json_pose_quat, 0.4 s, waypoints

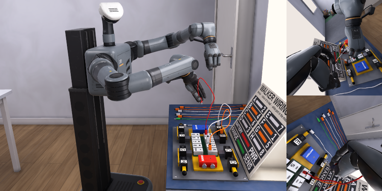R 533 -102 205, 52 -16 -84, -2 98 -20, 0, tips 15 40 122, 24 47 121, 6 59 125, -13 50 121. L 578 24 323, 1 -1 -100, -36 93 -1, 11, tips 17 -27 108, 26 -66 109, 6 -44 75, -13 -41 67. Base. Camera 609 -1358 623, -26 92 -30, 97 26 -5
{"right": {"position": [0.533, -0.102, 0.205], "rotation": [0.269, -0.037, 0.958, -0.094], "gripper": 0.000, "thumb": [0.015, 0.040, 0.122], "index": [0.024, 0.047, 0.121], "middle": [0.006, 0.059, 0.125], "ring": [-0.013, 0.050, 0.121]}, "left": {"position": [0.578, 0.024, 0.323], "rotation": [0.002, -0.181, 0.983, -0.003], "gripper": 0.011, "thumb": [0.017, -0.027, 0.108], "index": [0.026, -0.066, 0.109], "middle": [0.006, -0.044, 0.075], "ring": [-0.013, -0.041, 0.067]}, "base": [0.000, 0.000, 0.000]}

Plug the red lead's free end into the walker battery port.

{"right": {"position": [0.501, -0.102, 0.219], "rotation": [0.127, -0.057, 0.984, -0.111], "thumb": [0.018, 0.063, 0.112], "index": [0.023, 0.039, 0.117], "middle": [0.006, 0.041, 0.115], "ring": [-0.012, 0.050, 0.121]}, "left": {"gripper": 0.012, "index": [0.025, -0.066, 0.109]}}
